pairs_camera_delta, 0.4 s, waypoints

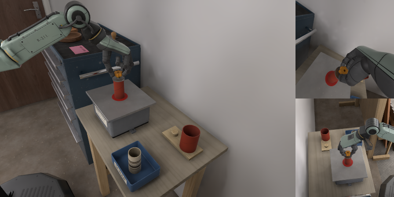R -123 -110 753, -3 82 57, 90 -23 37, 25, tips 20 32 149, 32 76 150, 8 77 150, -13 52 68. Camera 593, 3 -82 -57

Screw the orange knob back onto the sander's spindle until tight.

position x=-1 y=+2 z=+1 rotation rx=-0.9 ry=+23.1 rz=+16.4 grip=-15 thumb thumb_x=+2 thumb_y=+23 thumb_z=-6 index index_x=-2 index_y=-10 index_z=-3 middle middle_x=+0 middle_y=-12 middle_z=-4 ring ring_x=+0 ring_y=+0 ring_z=+0
